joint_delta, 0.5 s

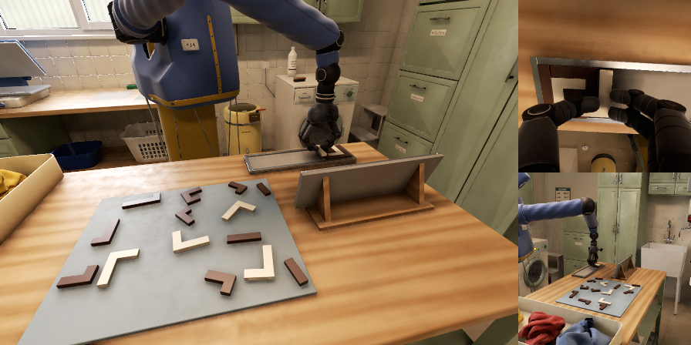R joints 101 2 -112 96 -68 9 -61, 683 179 44, 1 0 -100, -42 -91 0, 12, tips 0 -18 159, 15 16 160, -15 16 160. Torso joints 676. Camera 1202 -486 430, -69 51 -52, 60 80 -1

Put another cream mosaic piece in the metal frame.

R492501497495506497495488t500504497i500496498m500497498
